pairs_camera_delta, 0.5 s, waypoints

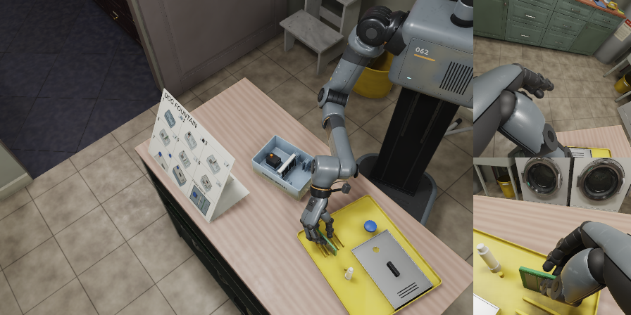R 273 245 1283, 47 78 42, -80 57 -16, 11, tips 17 33 123, 25 61 125, 6 60 125, -13 40 67. L 710 67 959, -69 66 31, -63 -75 19, 96, tips 17 13 122, 29 -106 123, 6 -107 125, -18 -107 121. Camera 1285, -9 -56 -82

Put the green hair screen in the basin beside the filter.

R: position x=+0 y=+1 z=+2 rotation rx=+0.2 ry=+0.0 rz=+0.6 grip=-11 thumb thumb_x=+0 thumb_y=+3 thumb_z=+0 index index_x=+0 index_y=-8 index_z=+0 middle middle_x=+0 middle_y=-5 middle_z=+0 ring ring_x=+0 ring_y=+0 ring_z=+0 | L: position x=+0 y=-1 z=+0 rotation rx=+0.0 ry=+0.0 rz=-0.1
